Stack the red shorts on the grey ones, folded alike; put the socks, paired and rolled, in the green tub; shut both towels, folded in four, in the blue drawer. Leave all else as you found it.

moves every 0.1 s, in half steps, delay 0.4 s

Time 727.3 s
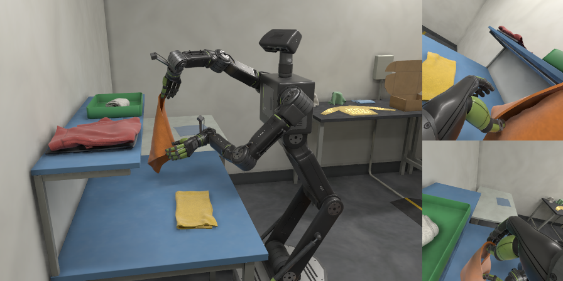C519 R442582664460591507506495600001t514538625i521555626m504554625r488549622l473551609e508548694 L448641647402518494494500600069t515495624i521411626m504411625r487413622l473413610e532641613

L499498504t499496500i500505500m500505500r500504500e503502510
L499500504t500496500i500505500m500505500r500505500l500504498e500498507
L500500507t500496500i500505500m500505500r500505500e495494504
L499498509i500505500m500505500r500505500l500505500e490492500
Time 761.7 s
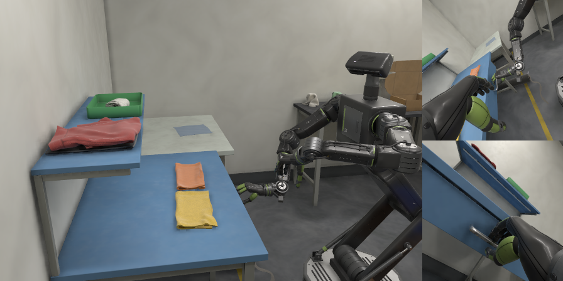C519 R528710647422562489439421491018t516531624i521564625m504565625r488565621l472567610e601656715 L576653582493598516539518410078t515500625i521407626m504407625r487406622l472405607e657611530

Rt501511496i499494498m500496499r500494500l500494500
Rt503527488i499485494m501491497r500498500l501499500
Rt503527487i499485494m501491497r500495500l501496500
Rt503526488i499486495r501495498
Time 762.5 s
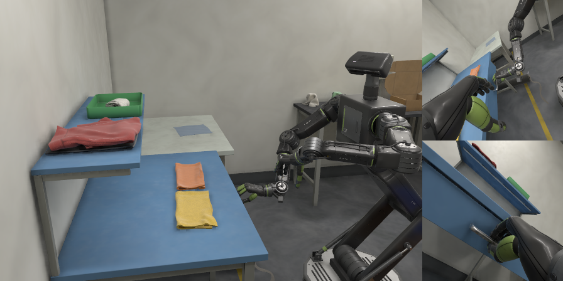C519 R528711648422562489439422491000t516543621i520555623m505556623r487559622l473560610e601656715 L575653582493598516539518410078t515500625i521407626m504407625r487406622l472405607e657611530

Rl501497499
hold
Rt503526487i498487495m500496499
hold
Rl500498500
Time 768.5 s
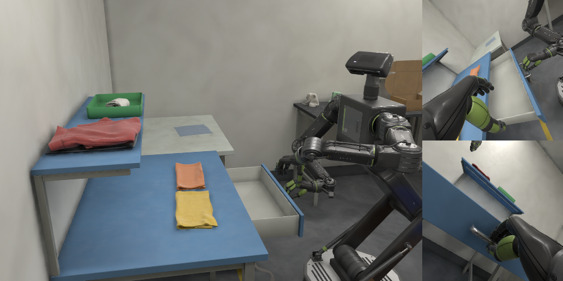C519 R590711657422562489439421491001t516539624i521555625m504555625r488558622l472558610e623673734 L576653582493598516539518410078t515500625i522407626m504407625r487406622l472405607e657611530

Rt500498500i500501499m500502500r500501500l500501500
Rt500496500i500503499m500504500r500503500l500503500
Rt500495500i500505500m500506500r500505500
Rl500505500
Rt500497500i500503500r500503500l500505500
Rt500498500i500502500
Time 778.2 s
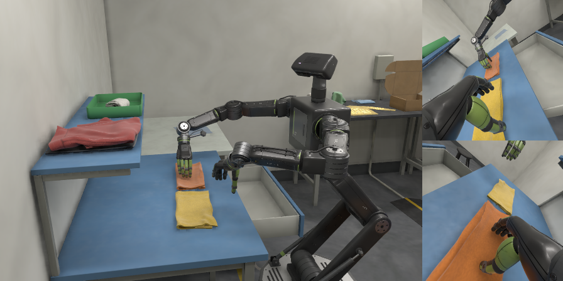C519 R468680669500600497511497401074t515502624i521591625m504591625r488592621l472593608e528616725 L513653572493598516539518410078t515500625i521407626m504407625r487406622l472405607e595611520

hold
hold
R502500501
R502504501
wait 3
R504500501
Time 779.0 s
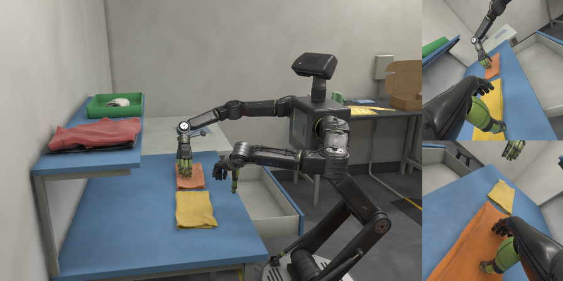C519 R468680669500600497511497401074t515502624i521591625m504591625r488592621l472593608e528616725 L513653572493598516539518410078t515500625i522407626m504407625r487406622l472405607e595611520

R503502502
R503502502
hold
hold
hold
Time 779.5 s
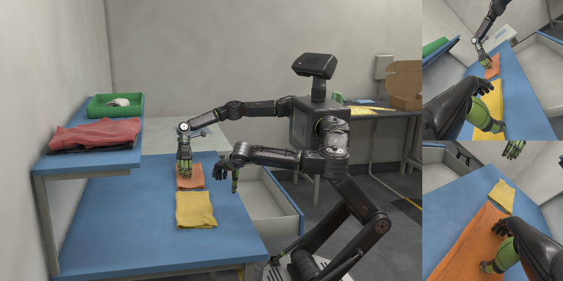C519 R468681669500600497511497401074t515502624i521591625m504591625r488592621l472593608e528616725 L513653572493598516539518410078t515500625i521407626m504407625r487406622l472405607e595611520

R502502501
R502504501
hold
hold
hold
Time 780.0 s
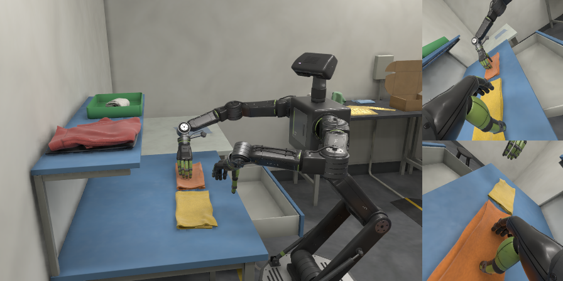C519 R468681669500600497511497401074t515502624i521591625m504591625r488592621l472593608e528617725 L513653572493598516539518410078t515500625i521407626m504407625r487406622l472405607e595611520

R502500501t500501501
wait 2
Rt499501500
hold
Rt499502500
R503500502m501500500
hold
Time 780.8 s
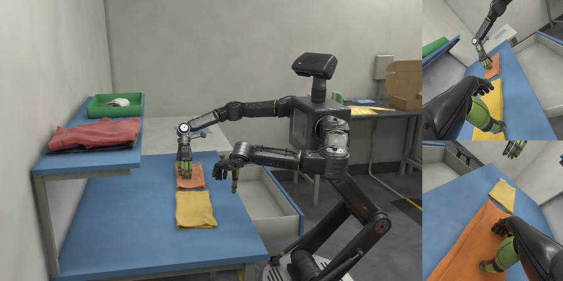C519 R468682669500600497511497401073t515503625i521591625m504591625r488592621l472593608e528617725 L513653572493598516539518410078t515500625i521407626m504407625r487406622l472405607e595611520

hold
R502500501
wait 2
R502500501502500501500t500500499i500498500r500496500l500497501
R502502501503500500500t501513500i500491501m500496500r500493500l500494501
Rt502530497i500482500m500491499l500494501
R503500502t503546490i500474497m500485498r500494500l500495500
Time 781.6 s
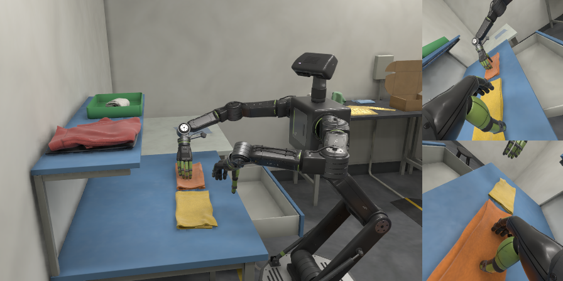C519 R468682669500600497511497401073t515503625i521591625m505591625r488592621l472593608e528617725 L513653572493598516539518410078t515500625i521407626m504407625r487406622l472405607e595611520

Rt503536491i500478497m500486499r500492500l500493500
Rt501518495i500484497m500486499r500486500l500487500
Rt500501501i500492499r499487500l499489501
Rt499492503i500499500m499498500r499494500l500495501
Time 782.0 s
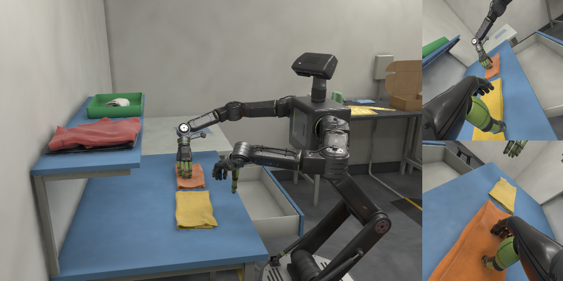C519 R468682669501600499511499401047t516520624i521580626m505585625r488585621l473586609e527617724 L513653572493598516539518410078t515500625i522407626m504407625r487406622l472405607e595611520

Rt498478505i500511501m499509501r500507500l500505500
Rt498469505i500518502m499515502r500514500l501510500
Rt498471503i500518501m500514502l501509499
Rt499477501i500514500m500511501l501506500
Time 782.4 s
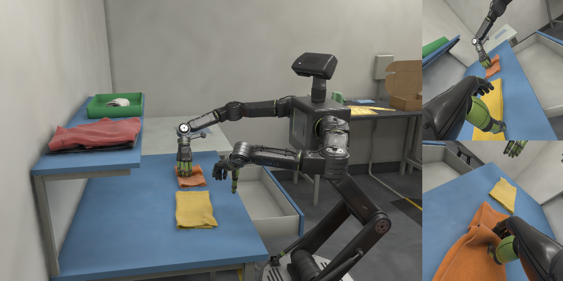C519 R468683669501600499511498401010t518542619i521565624m505570623r487571622l472574610e528617724 L513653572493598516539518410078t515500625i521407626m504407625r487406622l472405607e595611520

Rt499484499i500509499l500504499
Ri500506500m500504500
Rt500497500i500502500r500497500l499499500
Rt501519500i500490501m500496500r500496500l500497500
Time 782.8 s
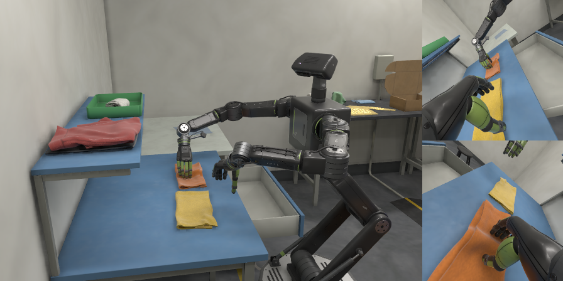C519 R468682669501600499511498401055t515512624i521582625m504584625r487584622l473583610e528617724 L513653572493598516539518410078t515500625i521407626m504407625r487406622l472405607e595611520

Rt502538495i500480499m500490499
Rt504550488i499473497m500486498
Rt504541485i499475494m500485497r500494500l500494500
Rt502521492i500483496m500486498r500488500l500488500
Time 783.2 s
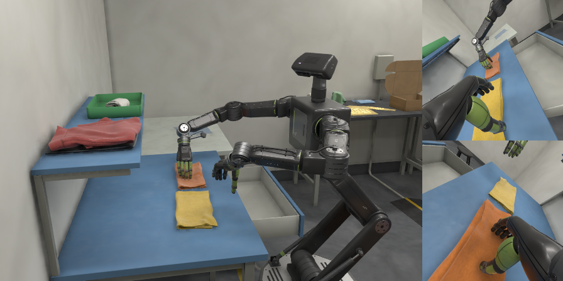C519 R468682669501600499511499401071t515502624i521589625m504588625r487585622l473586609e528617724 L513653572493598516539518410078t515500625i521407626m504407625r487406622l472405607e595611520

Rt500506498i500488497r500488500l499489500
Rt500498502i500494499m500497501r500494500l500495500
Rt498482506i500505501m500506502r500504500l500504500
Rt498472506i500512501m500511502r500509500l500509500
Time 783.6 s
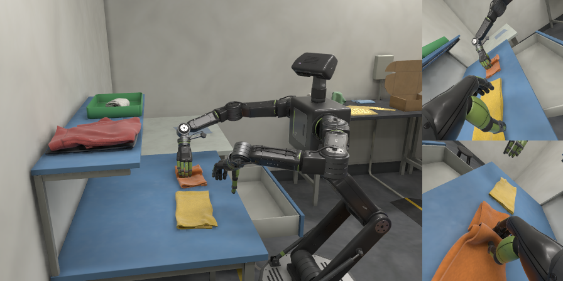C519 R468683669501600499511499401009t517546617i520566623m504572623r487578622l473580609e528617724 L513653572493598516539518410078t515500625i521407626m504407625r487406622l472405607e595611520

Rt498472505i500513502m500511502r500509500l500508500
Rt499477502i500512501m500510501
Rt499484500i501508500
Rt499489500m500504500
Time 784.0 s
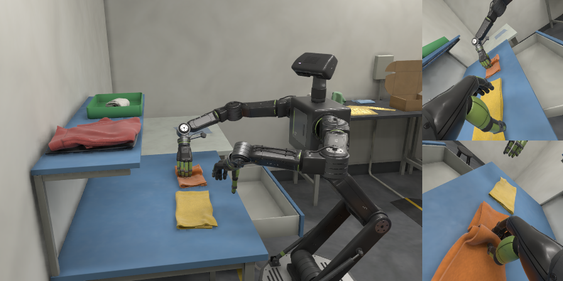C519 R468683669501600499511498401011t517541620i521566624m504568624r487571622l472573609e528617724 L513653572493598516539518410078t515500625i521407626m504407625r487406622l472405607e595611520

Rt500499500r500497500l500497500
Rt501520499i500492500m500496500r500496500l500496500
Rt503538493i499483498m500491499
Rt505549484i499475495m500487497
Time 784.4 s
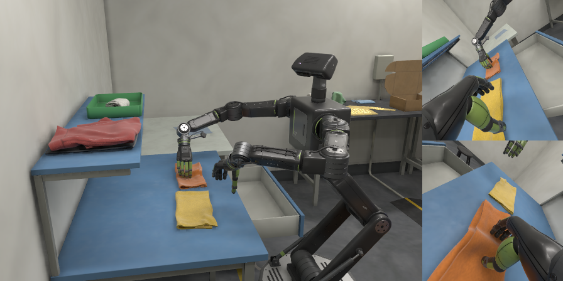C519 R468682669501600499511498401054t515511624i521580626m504580625r487579622l472581609e528617724 L513653572493598516539518410078t515500625i521407626m504407625r487406622l472405607e595611520

Rt504539484i499477494m500487497r500495500l500496500
Rt502517493i500486497m500490498r500492500l500493500
Rt501508498i500489498m500493500r500492500l500492500
Rt500500501i500493499m500497501r500497500l500497500
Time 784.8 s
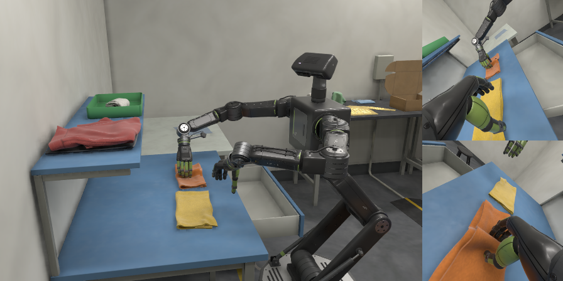C519 R468682669501600499511499401026t516532622i521572624m504576625r487576622l472577609e528617724 L513653572493598516539518410078t515500625i521407626m504407625r487406622l472405607e595611520

Rt498487504i500501500m500503501r500502500l500502500
Rt497477506i500506501m500506501r500505500l500506500
Rt498477505i500507501m500506501r500505500
Rt499480503i500507501m500506501
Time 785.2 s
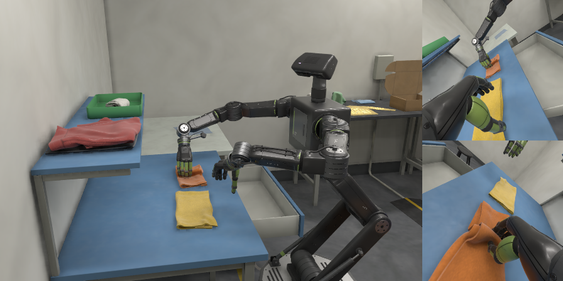C519 R468683669501600498511498401006t518545618i521566624m504567624r487568622l472570609e528617724 L513653572493598516539518410078t515500625i521407626m504407625r487406622l472405607e595611520

Rt499486501i500505501
Ri500504501m501503501
Rt500499500i500502500r500497500l500497500
Rt502518497i500493498m500497499r500495500l500495500
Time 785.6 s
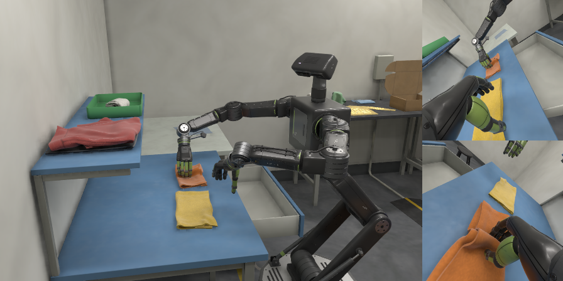C519 R468682669501600499511498401028t515527624i521570625m504571625r487572622l472575609e528617724 L513653572493598516539518410078t515500625i521407626m504407625r487406622l472405607e595611520

Rt503535491i500484496m500492498
Rt505546482i499477493m500488496
Rt504535483i499481494m500489497r500498500l500498500
Rt503520490i499486496m500492498r500496500l500496500
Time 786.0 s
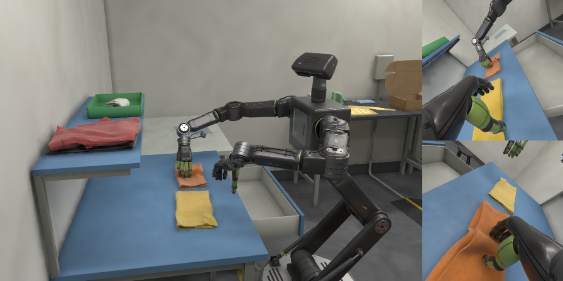C519 R468682669501600499511499401044t514516624i521575626m504575625r487572622l472574609e528617724 L513653572493598516539518410078t515500625i521407626m504407625r487406622l472405607e595611520

Rt502513495i500489498m500495500r500495500l500495500
Rt501506499i500492499m500497501r500495500l501495500
Rt500500501i500495500m500498501r500496500
Rt499498502r500496500l500497500
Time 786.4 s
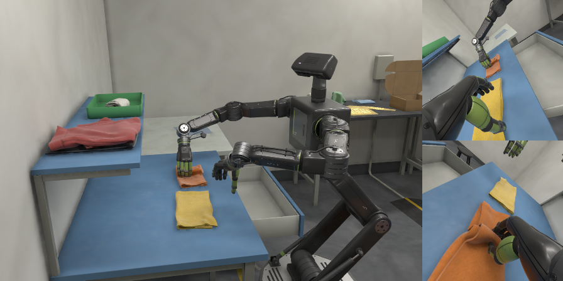C519 R468683669501600499511499401006t516543619i520564623m504565623r487568622l472570609e528617724 L513653572493598516539518410078t515500625i521407626m504407625r487406622l472405607e595611520

Rt499497502i500496500l500497500
Rt499496502i500498500m500499500
Rr500498500l500498500
Rt500497501
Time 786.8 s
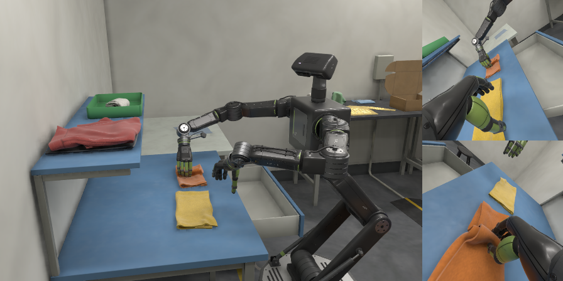C519 R468683669501600498511498401008t516541621i521564625m504564624r487563622l473564609e528617724 L513653572493598516539518410078t515500625i521407626m504407625r487406622l472405607e595611520

Rt500497501
R502500501502500501500i500499500
R502498501t499496501i501500500m500500501r500501500l500502500
R503498502502500501500t499500501i500496500m500496501r500499500l500500499
R503498502
R502496504t500499500i500498500m500498500r500498500l500498500
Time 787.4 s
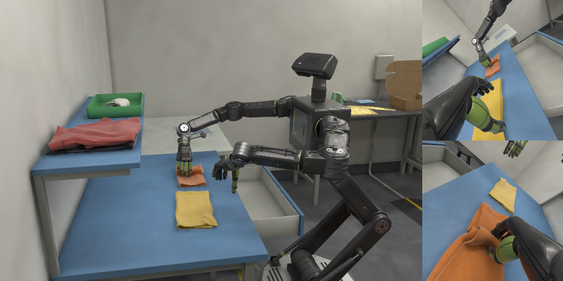C519 R468682669501600499511499401013t516536623i521563625m504564625r487560622l472561609e528617724 L513653572493598516539518410078t515500625i521407626m504407625r487406622l472405607e595611520

R502496504t500506498i500497499m500498499r500496500l500496501
R502488501t501513496i500494498m500496498
R502474501t501517495i500492497m500495498e497480498
R502464501e497478500
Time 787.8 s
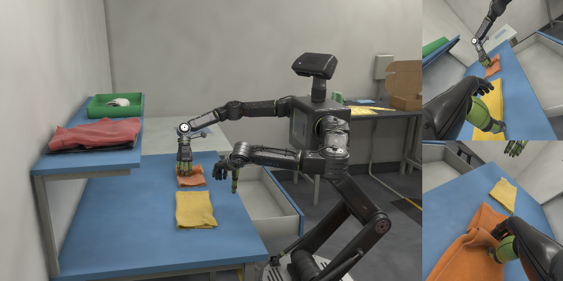C519 R468682669500600500511500401012t515534624i521561625m504561626r487559622l472561609e528616725 L513653572493598516539518410078t515500625i521407626m504407625r487406622l472405607e595611520

R502460501e500480503
R504460501
R502460501500498500500
R503464502i499492498
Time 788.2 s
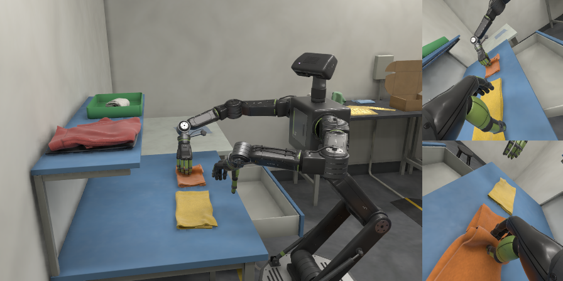C519 R468679669500600500511500401007t516538623i521560625m504560625r487556622l472557610e527614725 L513653572493598516539518410078t515500625i521407626m504407625r487406622l472405607e595611520

R504462501
R504462501
R506462502r500499499l500499500
R506462502t501512496
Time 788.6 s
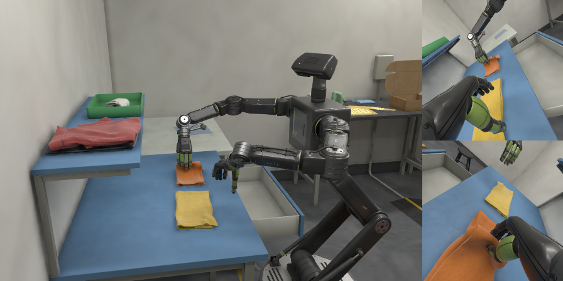C519 R468671669500600500512500401007t516538624i521560625m504560625r487556622l472557610e528610726 L513653572493598516539518410078t515500625i521407626m504407625r487406622l472405607e595611520

R506462502t501510497i500493498
R508462503
R508462503500498500500t501509497i500494498m500497499e503474500
R508462503t500508497e503478500
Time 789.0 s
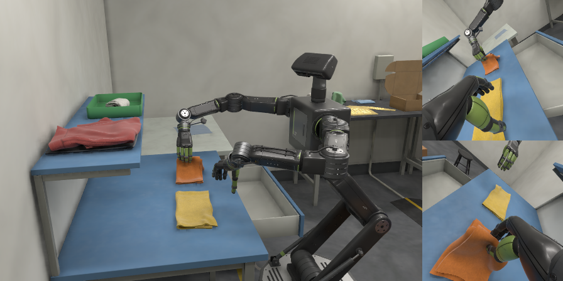C519 R469663669500600500512500401007t515538624i521560625m504560625r487555622l472557610e528606728 L513653572493598516539518410078t515500625i522407626m504407625r487406622l472405607e595611520

R509462501t500507498i500495498e502484501
R509462501t500506498i500495499e503484502
R510462503e503482502
R509472504t500507498
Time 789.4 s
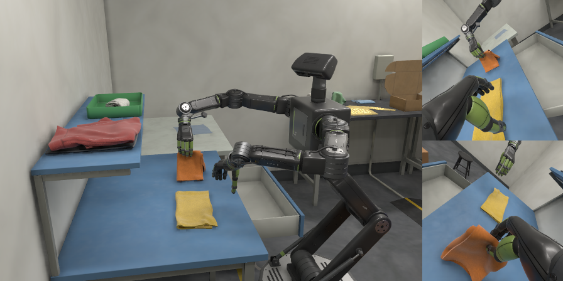C519 R470655670500600500513500401007t516538624i521560625m504560625r487555621l472556610e529602729 L513653572493598516539518410078t515500625i521407626m504407625r487406622l472405607e595611520

R505486504t500506498
Rt500505499i500496499
R502498501t500504499m500498500r500499500
Rt500503499i500497499
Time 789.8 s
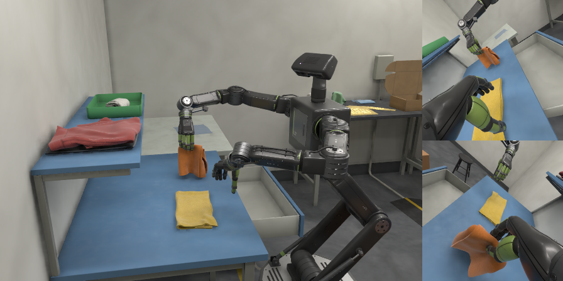C519 R471647670500600500513500401008t516537624i521560626m504560625r487555621l472556610e530597730 L513653572493598516539518410078t515500625i521407626m504407625r487406622l472405607e595611520

Rl500499500
Rt500503499
Rt500503499i500498499
hold
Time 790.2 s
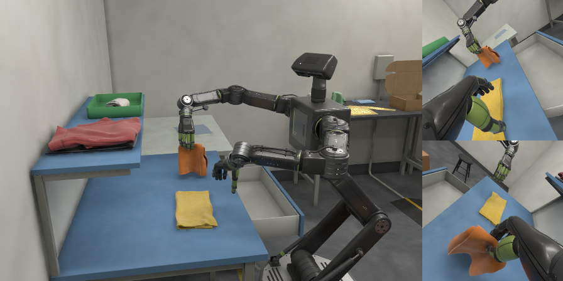C519 R471647670500600500513500401008t516536624i521560626m504560625r487554621l472556610e530597731 L513653572493598516539518410078t515500625i521407626m504407625r487406622l472405607e595611520

Rt499502500
hold
Rt500504499
Rt500504499
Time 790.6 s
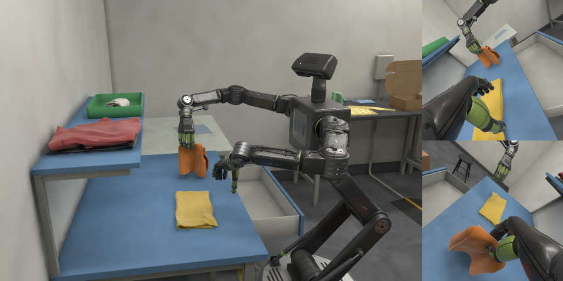C519 R471646670500600500513500401009t516536624i521560626m504559626r487554621l472555610e530597731 L513653572493598516539518410078t515500625i521407626m504407625r487406622l472405607e595611520

Rt500503499
hold
hold
hold
